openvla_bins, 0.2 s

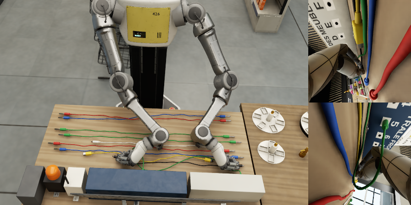R -168 266 1388, -87 10 47, -26 73 -64, 0, tips 16 38 135, 18 60 136, 7 47 73, -11 44 65. L 393 299 1377, 88 31 35, 0 -75 66, 0, tips 16 -39 135, 19 -60 136, 7 -47 71, -11 -45 63. Base. Camera 1246, 3 -65 -76

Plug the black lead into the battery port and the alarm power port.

128 128 128 128 128 128 0 128 128 128 128 128 128 128 128 127 128 129 126 128 127 127 128 128 128 0 128 128 128 128 128 128 128 128 126 128 128 127 128 128 128
